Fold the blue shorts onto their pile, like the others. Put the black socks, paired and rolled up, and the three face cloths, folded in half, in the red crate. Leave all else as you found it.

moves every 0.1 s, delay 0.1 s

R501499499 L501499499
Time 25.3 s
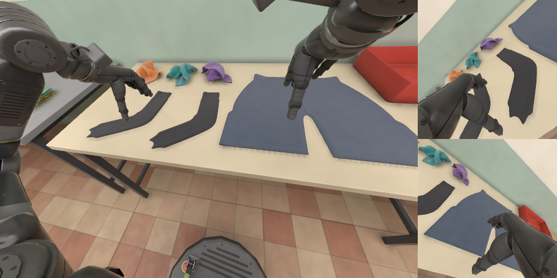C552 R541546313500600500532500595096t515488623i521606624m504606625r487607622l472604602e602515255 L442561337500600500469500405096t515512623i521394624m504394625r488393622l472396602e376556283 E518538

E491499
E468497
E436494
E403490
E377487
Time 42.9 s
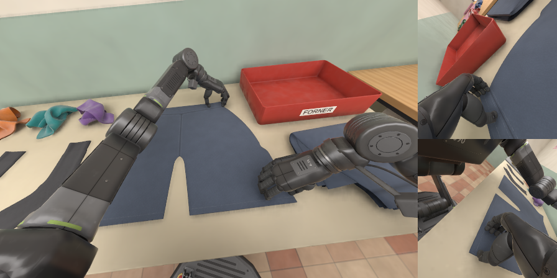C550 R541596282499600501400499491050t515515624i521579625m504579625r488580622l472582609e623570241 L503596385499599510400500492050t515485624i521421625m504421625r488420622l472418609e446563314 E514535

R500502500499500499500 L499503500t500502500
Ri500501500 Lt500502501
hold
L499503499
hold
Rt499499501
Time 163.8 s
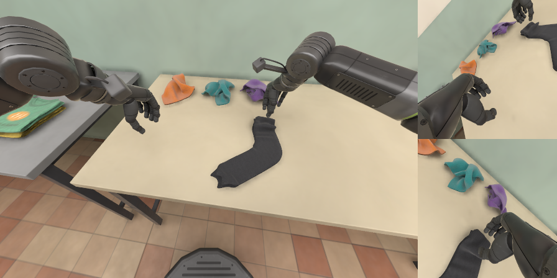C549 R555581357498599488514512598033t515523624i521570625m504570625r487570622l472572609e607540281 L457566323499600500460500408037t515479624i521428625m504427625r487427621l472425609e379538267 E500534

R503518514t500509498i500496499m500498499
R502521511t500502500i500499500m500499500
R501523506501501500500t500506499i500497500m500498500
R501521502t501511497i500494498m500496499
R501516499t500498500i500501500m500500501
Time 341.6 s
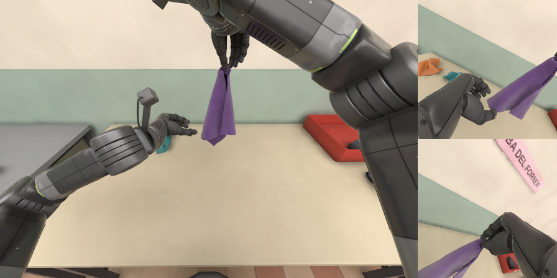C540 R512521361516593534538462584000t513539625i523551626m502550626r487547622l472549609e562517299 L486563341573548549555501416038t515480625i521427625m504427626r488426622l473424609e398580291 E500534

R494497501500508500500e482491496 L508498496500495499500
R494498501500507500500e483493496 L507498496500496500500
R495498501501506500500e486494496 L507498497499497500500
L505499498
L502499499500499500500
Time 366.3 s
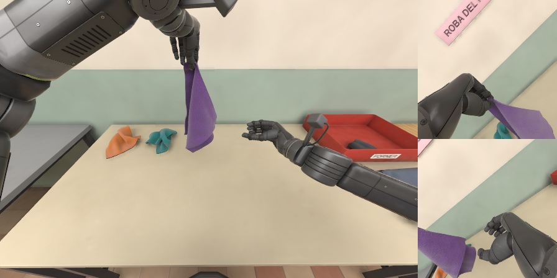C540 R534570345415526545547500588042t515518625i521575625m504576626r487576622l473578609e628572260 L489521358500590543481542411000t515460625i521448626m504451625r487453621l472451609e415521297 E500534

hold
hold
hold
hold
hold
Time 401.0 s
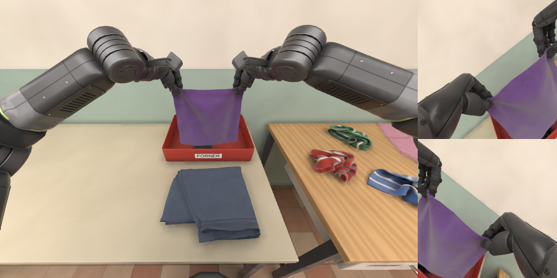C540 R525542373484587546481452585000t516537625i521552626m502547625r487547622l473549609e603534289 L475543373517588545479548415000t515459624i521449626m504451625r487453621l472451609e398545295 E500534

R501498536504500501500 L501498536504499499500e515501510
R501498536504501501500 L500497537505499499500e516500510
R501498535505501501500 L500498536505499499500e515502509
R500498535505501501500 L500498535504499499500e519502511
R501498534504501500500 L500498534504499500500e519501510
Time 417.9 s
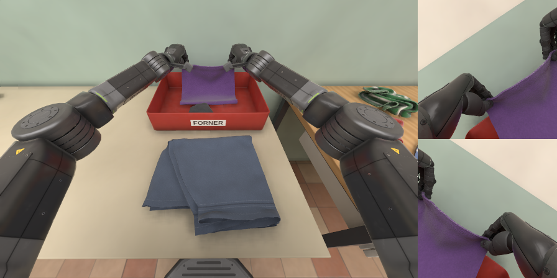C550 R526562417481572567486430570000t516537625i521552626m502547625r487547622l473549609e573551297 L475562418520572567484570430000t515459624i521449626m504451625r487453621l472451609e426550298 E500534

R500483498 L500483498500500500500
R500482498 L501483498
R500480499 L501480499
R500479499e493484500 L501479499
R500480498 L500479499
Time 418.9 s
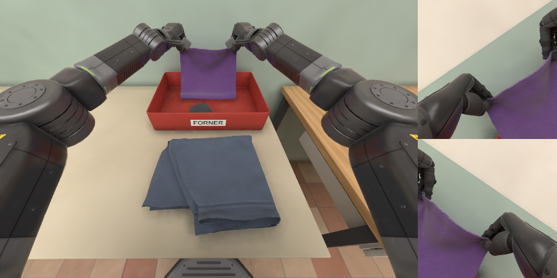C550 R526546418481572567486430570000t516537625i521552626m502547625r487547622l473549609e570540297 L475546419520572567484569430000t515459624i521449626m504451625r487453621l472451609e430539298 E500534

hold
R500498497
hold
hold
hold
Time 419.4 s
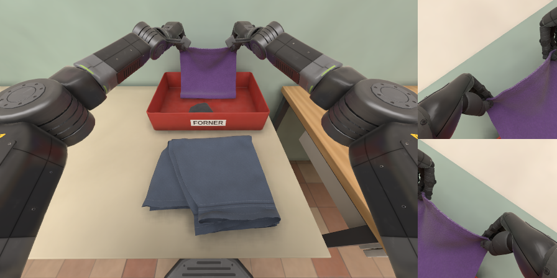C550 R526546418481572567486430570000t516537625i521552626m502547625r487547622l473549609e570539297 L475546419520572567484569430000t515459624i521449626m504451625r487453621l472451609e430539298 E500534

hold
L500500496
hold
hold
hold
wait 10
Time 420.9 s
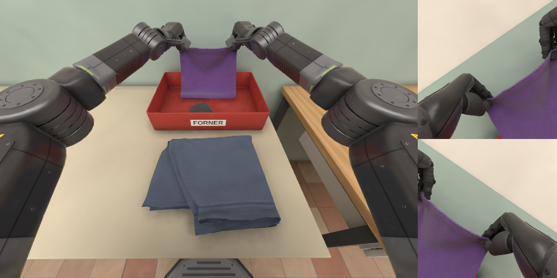C550 R526546418481572567486430570000t516537625i521552626m502547625r487547622l473549609e570539297 L475546418520572567484569430000t515459624i521449626m504451625r487453621l472451609e429539298 E500534

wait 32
R500494499 L500493498
R500489500 L500488500
R499485500501500500500 L500484500
R499486499 L500485500501499500500
R500486500 L501485500
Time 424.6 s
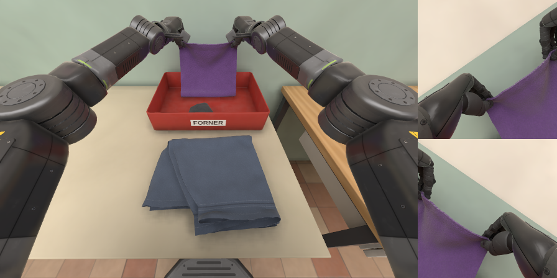C550 R526541419481571567486430570000t516537625i521552626m502547625r487547622l473549609e567537297 L475541419520572567484570430000t515459624i521449626m504451625r487453621l472451609e432537298 E500534

R500487500501500500500 L501487500501500499500
R499491499 L500491499
L500496498501500500500
hold
L500499497
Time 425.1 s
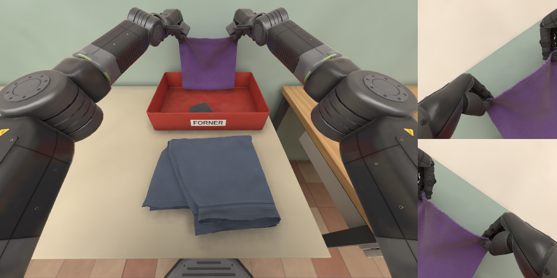C550 R526538420481571568486430569000t516537625i521552626m502547625r487547622l473549609e563536297 L476538420520571568485571431000t515459624i521449626m504451625r487453621l472451609e435536298 E500534

hold
hold
hold
hold
R500499495
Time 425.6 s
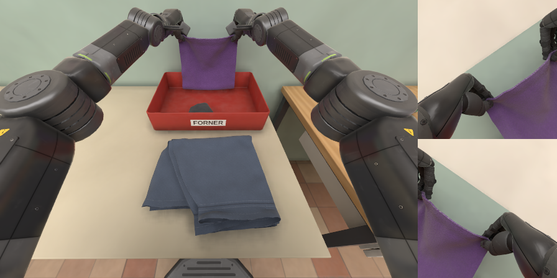C550 R526538420481571568486429569000t516537625i521552626m502547625r487547622l473549609e563536297 L475538420520571568485571431000t515459624i521449626m504451625r487453621l472451609e435536298 E500534

hold
hold
hold
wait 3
R500503493499500500500 L500502493499500500500
R500508488 L500507488e483498497
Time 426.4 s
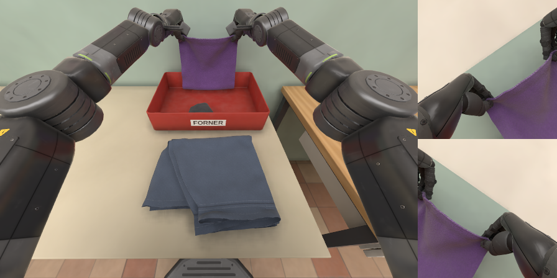C550 R526539419481571568486430570000t516537625i521552626m502547625r487547622l473549609e565536297 L475538420520571567485570430000t515459624i521449626m504451625r487453621l472451609e435536298 E500534

R501511484498500500500e523498496 L500511484498500500500
R501512483497500500500e521500496 L500512482498500501500
R500513481497500500500 L500514481497500501500
R499516480496500499500 L500516481496500500500
R500516479496500499500 L501516479495500500500
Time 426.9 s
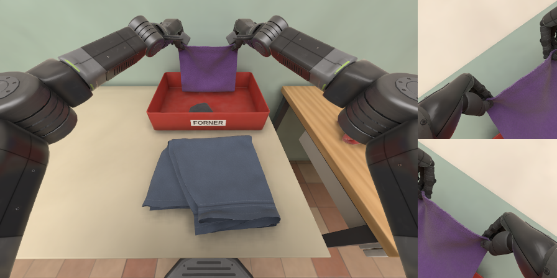C550 R526547410482575564485434574000t516537625i521552626m502547625r487547622l473549609e578537295 L475547411519575563484566427000t515459624i521449626m504451625r487453621l472451609e422536296 E500534

R500516478495500499500 L501516477495500501500
R500516476495499499500 L501516475495500501500
R499516475494499499500 L500517475495500501500
R500516475494500499500 L500516475494500501500
R499515475494500499500e514500494 L501515475494501501500e487498494
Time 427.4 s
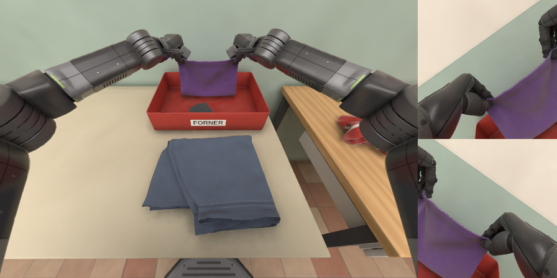C550 R526555400483580557484440579000t516537625i521552626m502547625r487547622l473549609e588540291 L475555400518580557484560422000t515459624i521449626m504451625r487453621l472451609e411539293 E500534

R500512475494500499500e512497494 L501512475494501501500
R500510474495500499500 L500510474494500502500
R500508475495500498500 L500508475495500502500
R500508476495499499500 L500507476495500501500
R499506478495499499500 L500506478495500501500
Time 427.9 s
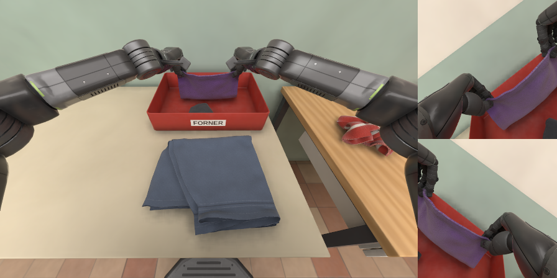C550 R526561387484585550483448584000t516537625i521552626m502547625r487547622l473549609e595539288 L475561388516585550482552417000t515459624i521448626m504451625r487453621l472451609e404538289 E500534

R500505480496500499500 L500504479496500501500
R500502482497500499500 L501503482497500501500
R500501485497500499500 L500502486497500500500
R499501495 L500501495
R500502505498500500500 L500501505498500500500
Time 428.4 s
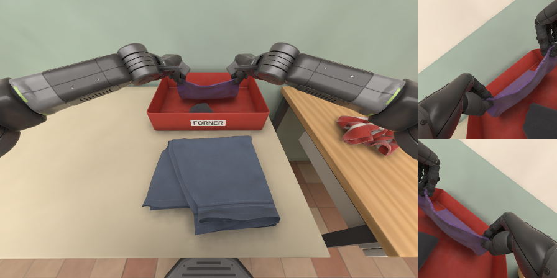C550 R526564380486588545482453586000t516537625i521552626m502547625r487547622l473549609e598539286 L475563381515588545482547414000t515459624i521448626m504451625r487453621l472451609e401538288 E500534

R500503511e491498505 L501503511
R500503514 L500504513
R500503514 L500504514
R500505515499500500500 L499504516499500501500
R500506517 L500506517
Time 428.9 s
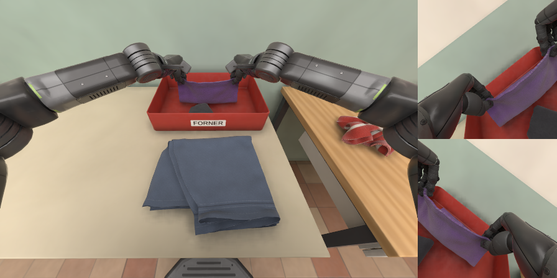C550 R526567388485589543482455587000t516537625i521552626m502547625r487547622l473549609e594539289 L475566389515589543481545413000t515459624i521448626m504451625r487453621l472451609e406539290 E500534

R500508518 L500508517
R500510518499500499500 L501510517e515504508
R500510518 L500510518499500500500
R500512517 L499511518
R500513517500500500500 L500513517
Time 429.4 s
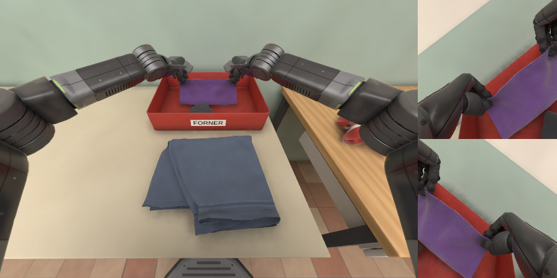C550 R526573398486590542482456588000t516537625i521552626m502547625r487547622l473549609e586542293 L475572398514590541481544412000t515459624i521448626m504451625r487453621l472451609e413541294 E500534

R500514516499500500500 L500515516500500500500
R500514515499500500500 L500515515499500500500
R500515513499500500500 L500515513
R500515512499500500500 L500515512499500501500
R499515511499500500500 L500514511498500501500
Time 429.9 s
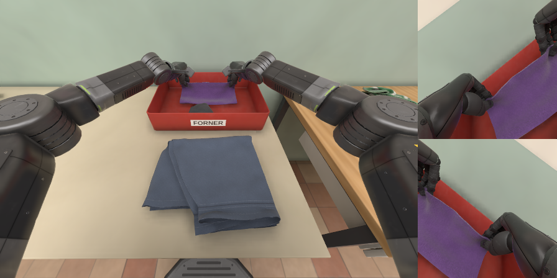C550 R526580405486591540482458589000t516537625i521552626m502547625r487547622l473549609e578547296 L475580405514591540480542411000t515459624i521448626m504451625r487453621l472451609e422546297 E500534

R500514510499500499500 L500514510
R500513508499501499500 L500512508499499500500
R500511507499501500500 L500512507
R499509505499500500500 L501509506499500500500
R500508504 L500508504
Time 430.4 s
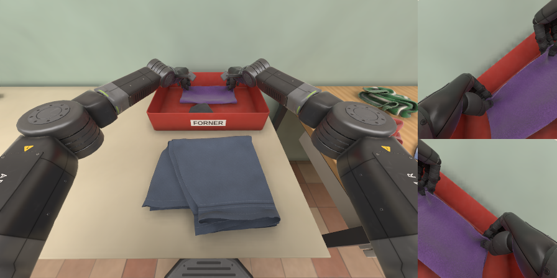C550 R526587410487592537482461590000t516537625i521552626m502547625r487547622l473549609e569551298 L475587411514592537480539410000t515459624i521448626m504451625r487453621l472451609e430551299 E500534

R500505501 L500505501
hold
hold
hold
hold
hold
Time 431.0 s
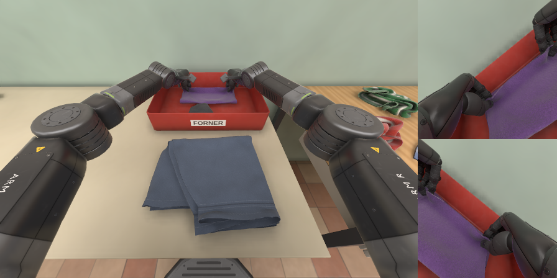C550 R526589411487592537482461590000t516537625i521552626m502547625r487547622l473549609e568553298 L475589411514592537480539410000t515459624i521448626m504451625r487453621l472451609e432552299 E500534

hold
R501498499
hold
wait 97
R500498499501500500500 L500497500502500500500
R500496502503500500500 L500496502504500500500
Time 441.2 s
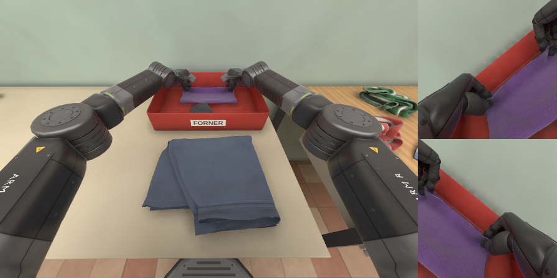C550 R526589412487592538482460590000t516537625i521552626m502547625r487547622l473549609e567553298 L475589412514592538480540410000t515459624i521448626m504451625r487453621l472451609e432552299 E500534

R499495504505500501500 L500495504505500499500
R499495505506500501500 L500495506506500499500
R500496506506500501500 L499495507506500499500
R500495506507500501500 L499495506506500499500
R500495505506500501500 L500495505506500499500
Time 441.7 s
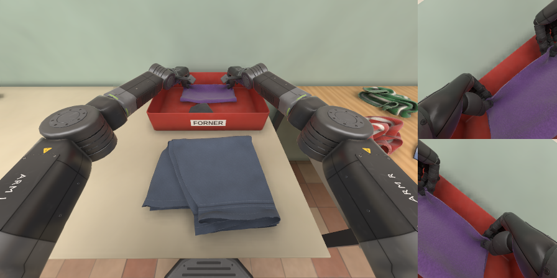C550 R526587417485587548482450585000t516537625i521552626m502547625r487547622l473549609e564554298 L475586417516587547481550415000t515459624i521448626m504451625r487453621l472451609e435554300 E500534

R500495503505500501500 L500495504505500499500
L500497501503499499500
R500498498
hold
hold
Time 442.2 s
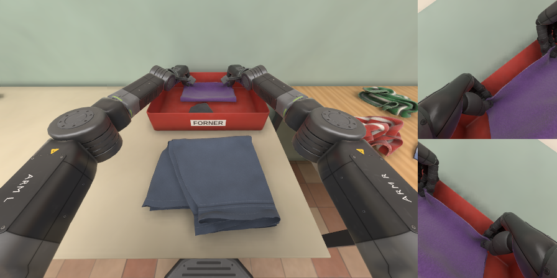C550 R526586418485585550483448583000t516537625i521552626m502547625r487547622l473549609e562555299 L475586419516585550482553417000t515459624i521448626m504451625r487453621l472451609e437555300 E500534

hold
hold
hold
R499498495 L501497496
hold
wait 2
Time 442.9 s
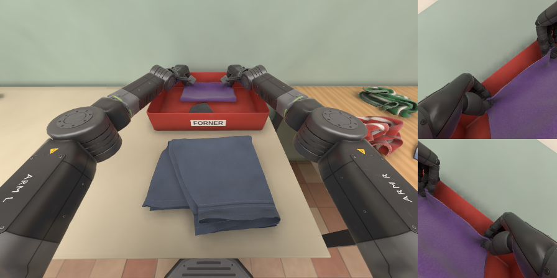C550 R526586418485585550483448583000t516537625i521552626m502547625r487547622l473549609e563555299 L475586418516585550482553417000t515459624i521448626m504451625r487453621l472451609e436554300 E500534

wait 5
Rt503532485i498481492m502493496r500502500l499503500 Lt504472486i498518492m501506497r500498501l500498500
Rt501515494i500495497m502505499r499510501l499507501 Lt502489494i499504497m501496499r500492501l499491501
Rt500496498i500510500m501515500r498519502l499520501 Lt500508499i500489500m500489500r499480502l499485501
Rt499490499i499514500m501516500r499516500l500516500 Lt500514500i499486500m500484501r500486500l500484500
Rt499487500i499516500m502514500r501507499l501510499 Lt500517501i499484499m500484501
Rt499490501i499509499m501508500r502504499l501505499 Lt500511501i500492499r501495499l501494499
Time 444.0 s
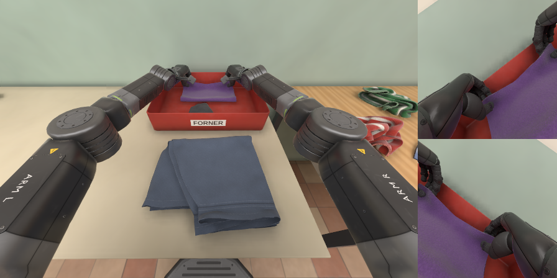C550 R526586418485585550483448583022t515528624i521567626m504565625r487564622l472566609e563555299 L475586418516585550482553417024t515472624i521433625m504434625r487437622l472434610e436554300 E500534

Rt500497500i500502499 Lt500503501i500498500m500497500l501496500
Rm500501500r500503500 Ll501498500
Rt500501500
hold
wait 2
R500496497501500500500 L500496496501501500500
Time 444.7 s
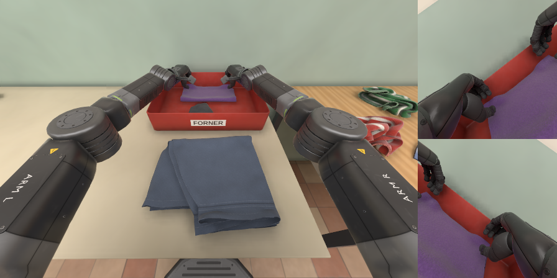C550 R526586418485585550483448583024t515527624i521566625m504567625r487567622l472569609e563555299 L475585418516585550482553417025t515473625i521433626m504433625r488433622l473431609e436554300 E500534

R501491496502500501500 L499491496
R502485496502500501500e506492500 L498486496502500499500
R503482496503500501500 L499482495503500499500
R502480495 L499481494503500500500e492490499
R502480494502500500500 L499480494502500500500
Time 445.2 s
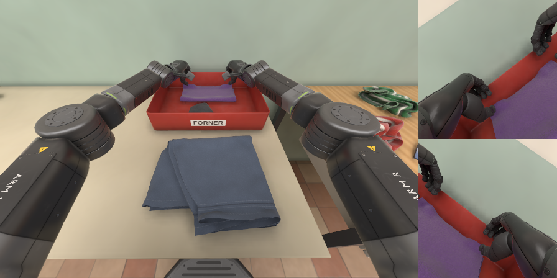C550 R527578417483583554483444581024t515527624i521566625m504567625r487567622l472569609e567551298 L475578418517583554482556419025t515473625i521433626m504433625r488433622l473431609e432551299 E500534

R501478493502500500500 L500478492502500500500
R501479491502500500500 L500479490
R499479489 L500479489501500499500
R500481488501500501500 L500481489501500499500
R499483488 L500484489
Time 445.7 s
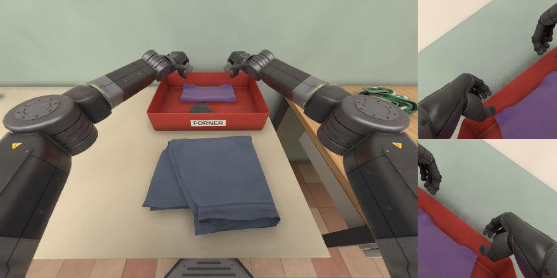C550 R527568414483581556484442580024t515527624i521566625m504567625r487567622l472569609e574546297 L475568414518581556483558421025t515473625i521433626m504433625r488433622l473431609e426546298 E500534

R500486490501500500500 L501486490501500500500
R499490492501500500500 L500491493501500500500
hold
hold
L500499498
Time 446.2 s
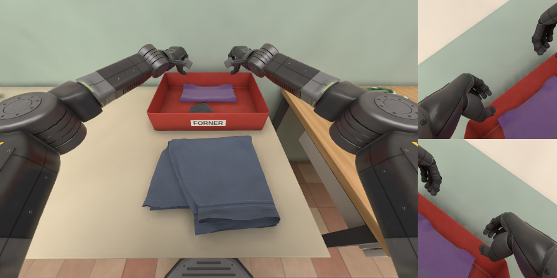C550 R527565412483581557484441579024t515527624i521566625m504567625r487567622l472569609e577545296 L475565412518581556483559421025t515473625i521433626m504433625r488433622l473431609e423545297 E500534

hold
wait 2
R500499499 L500499499
hold
hold
L500499498
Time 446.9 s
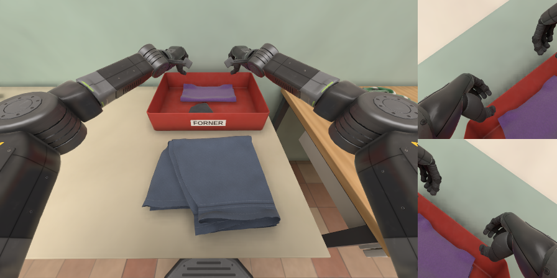C550 R527565412483581557484441579024t515527624i521566625m504567625r487567622l472569609e577545296 L475565412518581556483559421025t515473625i521433626m504433625r488433622l473431609e423545297 E500534

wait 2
R499506499498500499500 L501506499498500501500
R498513499496500499500 L502513499496500501500
R496521499494500499500 L504520499494501501500
R497524500493500499500 L503523499493500501500
R498526499492500498500 L502526499492500502500e517507504
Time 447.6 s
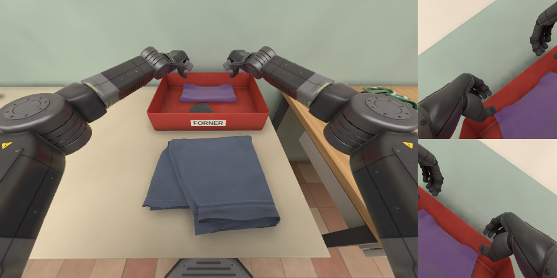C550 R526572412484584551483447583024t515527624i521566625m504567625r487567622l472569609e573547297 L476572413517584551481553418025t515473625i521433626m504433625r488433622l473431609e426547298 E500534

R499526499492500498500 L502527499492500502500e519508504
R499526498493500498500 L501526498493500502500
R499525497494500498500 L501525497494500501500
R500521496495500499500 L500521497495500501500
R500517496496500499500 L500516496496500501500
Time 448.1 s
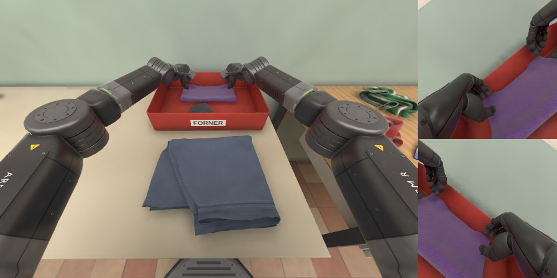C550 R525587412487591539481459589024t515527624i521566625m504567625r487567622l472569609e566552298 L476587412514591539480541411025t515473625i521433626m504433625r488433622l473431609e433551299 E500534

R500508497 L500509496
hold
R501499497
hold
hold
hold
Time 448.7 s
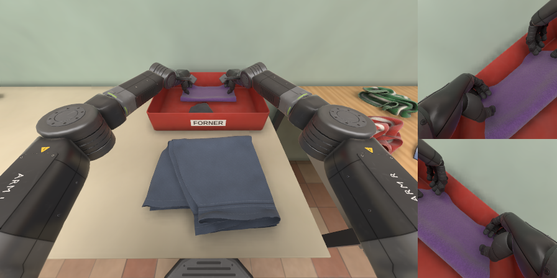C550 R525590412487592537481461590024t515527624i521566625m504567625r487567622l472569609e565553298 L476590412514592537480539410025t515473625i521433626m504433625r488433622l473431609e434552300 E500534

R500499497
R500502497 L501502497500499500500
R500505497 L501505497
R500504497 L501505498
R500502498500501500500 L500502498
R500501498
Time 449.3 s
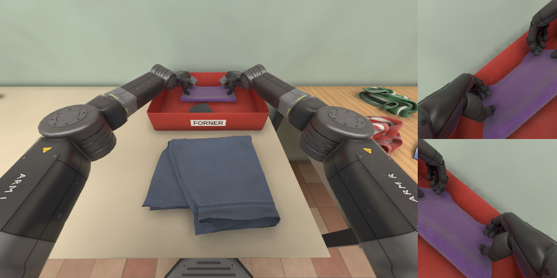C550 R525591412487592537481461590023t515529624i521566625m504567625r487567622l472569609e565554299 L476591412514592537480539410024t515472624i521433626m504433625r488433622l473431609e434553300 E500534

R500500498t500498500 L499501498
Rt500497501
L500500498t500503500
R500499497t500496501 L500500496
R500500495 L500500495
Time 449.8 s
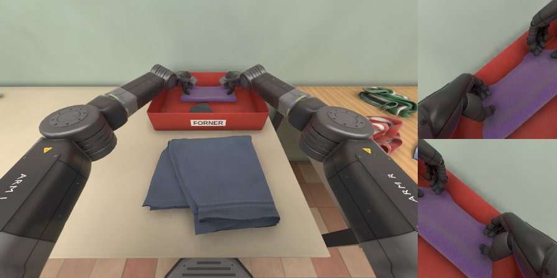C550 R525592412487592537482461590022t515529624i521566625m504567625r487567622l472569609e565554299 L476591412514592537480539410023t515471624i521433626m504433625r488433622l473431609e434553300 E500534

R500500493t500495501 L500500493t501504501
R500500492 L500500492t501505501
R500500491t500494501 L499501492
R500501491t500494501 L499501492t500505501
R500502493t500493501 L499501493t500506501
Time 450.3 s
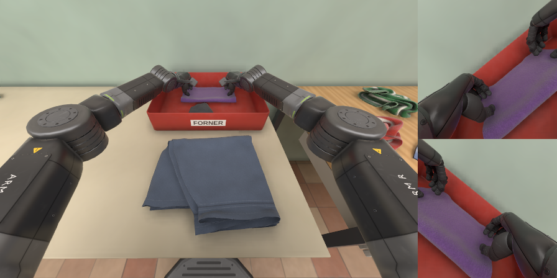C550 R525592409487592538482461590023t515529624i521566625m504567625r487567622l472569609e571553298 L476591409514592537480539410023t515471624i521433626m504433625r488433622l473431609e429552299 E500534

R500502494 L500501494t500507502
L500502496
Lt500507502
Rt500493501 L499502498t500507501
Lt500508501
Rt500492502
Lt500509501
hold
R500497497 L499496497t500509501
